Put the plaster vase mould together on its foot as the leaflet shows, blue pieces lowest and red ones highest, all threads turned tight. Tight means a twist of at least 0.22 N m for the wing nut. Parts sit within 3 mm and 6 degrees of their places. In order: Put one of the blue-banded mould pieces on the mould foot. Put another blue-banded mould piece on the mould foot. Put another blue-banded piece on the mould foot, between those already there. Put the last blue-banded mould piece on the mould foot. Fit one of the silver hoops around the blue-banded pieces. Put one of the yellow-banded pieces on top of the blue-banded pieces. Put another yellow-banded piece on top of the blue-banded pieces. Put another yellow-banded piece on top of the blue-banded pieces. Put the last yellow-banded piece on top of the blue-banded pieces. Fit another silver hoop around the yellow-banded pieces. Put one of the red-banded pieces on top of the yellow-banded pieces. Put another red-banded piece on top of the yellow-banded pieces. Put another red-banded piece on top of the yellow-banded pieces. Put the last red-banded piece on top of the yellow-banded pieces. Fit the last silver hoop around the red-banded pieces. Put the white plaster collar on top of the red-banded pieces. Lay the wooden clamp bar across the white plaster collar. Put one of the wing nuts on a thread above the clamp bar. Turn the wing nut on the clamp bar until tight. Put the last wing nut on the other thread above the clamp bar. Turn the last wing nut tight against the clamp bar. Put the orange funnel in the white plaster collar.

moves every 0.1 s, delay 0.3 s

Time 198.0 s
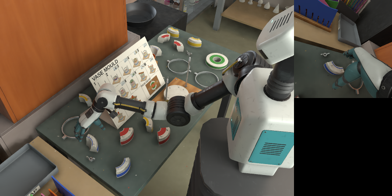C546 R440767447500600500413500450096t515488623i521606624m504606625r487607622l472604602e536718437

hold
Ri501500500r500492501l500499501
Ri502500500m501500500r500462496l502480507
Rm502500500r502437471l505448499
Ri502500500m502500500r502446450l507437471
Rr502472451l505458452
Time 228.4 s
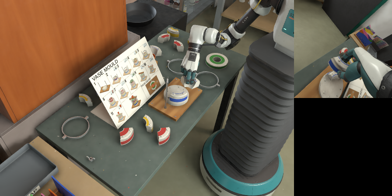C546 R558741509495600496470495405028t515526624i524568625m506569625r490543556l478541551e617731580

hold
R498505504501495499500
R495513510502489498500
R489522520503482497500
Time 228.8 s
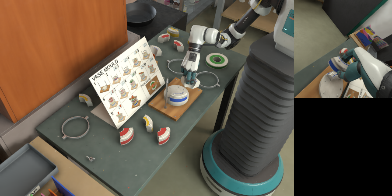C546 R557741509495600496470495405028t515526624i524568625m506569625r490543556l478541551e617731581

R485526528502478496500
R481524535500478496500
R479516537497482497500
R478508537495488498500
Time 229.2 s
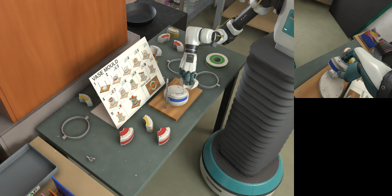C546 R555747515499600499488499401028t515526624i524568625m506569625r490543556l478541551e609722593

R479502533494492499500
R484504525495495499500
R490507515496498500500
R496506506t503518495
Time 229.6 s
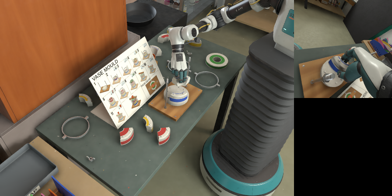C546 R547754528503600496509496401028t515526624i524568625m506569625r490543556l478541551e602711604

hold
hold
hold
hold
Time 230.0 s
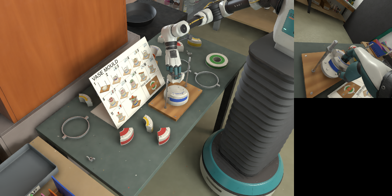C546 R542756535504599490513490401028t515526624i524568625m506569625r490543556l478541551e600705608

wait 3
R501504499500498499500
R501509499500497499500
R501515499499498499500
R501517499
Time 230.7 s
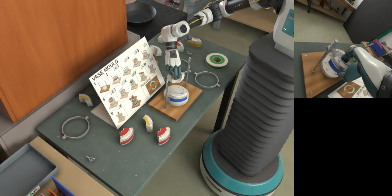C546 R542756535504599490513490401028t516526624i524568625m506568625r490543556l478541551e600705608

R501518499
R501516499
R501512499
R501508500
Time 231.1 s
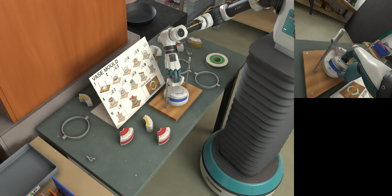C546 R542764535505599489515489402028t516526624i524568625m506568625r490543556l478541551e601711603

R500504499
R500502499
R501502499
R501503500
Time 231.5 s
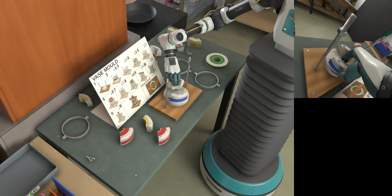C546 R542768535505599489515489402028t516526624i524568625m506568625r490543556l478541551e602713601

R501503500
R501502499
R501502499t501518495
R501501499
